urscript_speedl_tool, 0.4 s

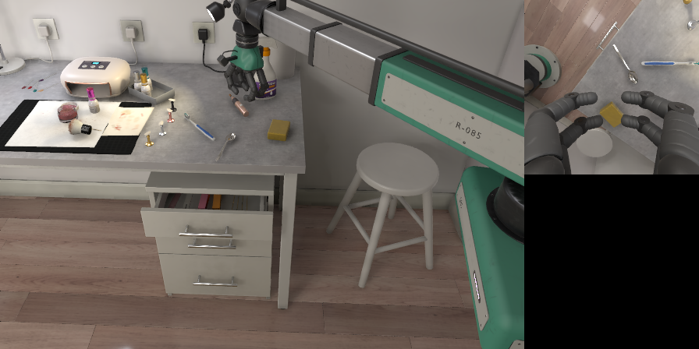R -40 645 1160, -3 100 -3, -64 0 76, 29, tips 18 -25 131, 18 20 131, -18 20 131, -18 -20 131. Camera 1090, 1 63 78, 100 -1 0

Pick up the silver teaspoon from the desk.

speedl(in_tool([0.129, 0.081, 0.006, 0.06, 0.04, -1.13]), a=5)
rq_move(224)
set_thumb([0.000, 0.012, -0.006])
set_index([0.000, -0.022, -0.013])
set_middle([0.000, -0.022, -0.013])
set_ring([0.000, 0.022, -0.013])
